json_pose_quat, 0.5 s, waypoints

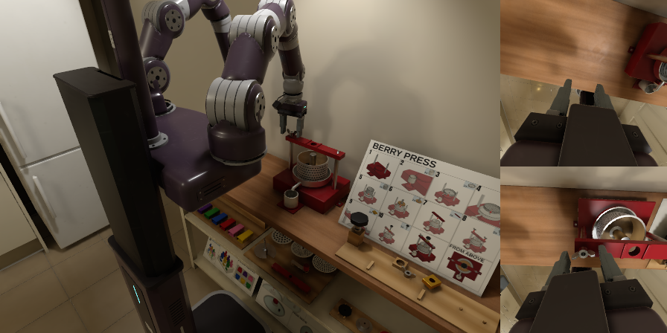R 494 5 1032, 0 1 -100, 23 -97 -1, 56. L 417 209 1033, 1 0 -100, 6 -100 0, 45. Base. Camera -337 -653 1539, 58 62 -53, 71 -70 -4
{"right": {"position": [0.494, 0.005, 1.032], "rotation": [0.007, -0.993, -0.116, -0.001], "gripper": 0.056}, "left": {"position": [0.417, 0.209, 1.033], "rotation": [0.001, -1.000, -0.028, -0.006], "gripper": 0.045}, "base": [0.000, 0.000, 0.000]}

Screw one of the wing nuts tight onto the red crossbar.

{"right": {"position": [0.499, 0.005, 1.040], "rotation": [0.002, -0.992, -0.123, -0.003]}}
